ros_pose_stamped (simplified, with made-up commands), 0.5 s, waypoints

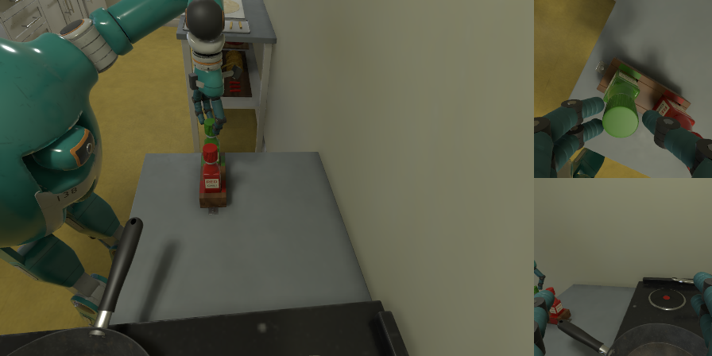R 352 -413 350, 77 64 -7, 64 -77 -6, 126, tips 0 -75 146, 12 74 147, -12 74 147. L 406 187 167, 0 0 -100, 75 -66 0, 35, tips 0 27 146, 12 -26 146, -12 -26 147. Base. Camera 654 -358 594, -12 69 -72, 96 26 9
right_pose: {position: {x: 0.3524, y: -0.4126, z: 0.3505}, orientation: {x: -0.695, y: -0.227, z: -0.634, w: 0.252}}
right_gripper: {position: 0.1261}
right_thumb: {thumb_x: 0.0000, thumb_y: -0.0749, thumb_z: 0.1456}
right_index: {index_x: 0.0115, index_y: 0.0736, index_z: 0.1467}
right_middle: {middle_x: -0.0115, middle_y: 0.0736, middle_z: 0.1467}
left_pose: {position: {x: 0.4060, y: 0.1867, z: 0.1675}, orientation: {x: -0.910, y: -0.414, z: 0.001, w: 0.000}}
left_gripper: {position: 0.0354}
left_thumb: {thumb_x: 0.0000, thumb_y: 0.0270, thumb_z: 0.1456}
left_index: {index_x: 0.0115, index_y: -0.0256, index_z: 0.1464}
left_middle: {middle_x: -0.0115, middle_y: -0.0255, middle_z: 0.1465}
base: {forward: 0.0000, left: 0.0000, turn_left: 0.000}

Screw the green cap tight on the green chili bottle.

right_pose: {position: {x: 0.3527, y: -0.4125, z: 0.3503}, orientation: {x: -0.695, y: -0.227, z: -0.634, w: 0.252}}
left_pose: {position: {x: 0.4069, y: 0.1876, z: 0.1671}, orientation: {x: -0.641, y: -0.768, z: 0.000, w: -0.001}}
left_gripper: {position: 0.0234}
left_thumb: {thumb_x: 0.0000, thumb_y: 0.0192, thumb_z: 0.1456}
left_index: {index_x: 0.0115, index_y: -0.0234, index_z: 0.1465}
left_middle: {middle_x: -0.0115, middle_y: -0.0180, middle_z: 0.1465}
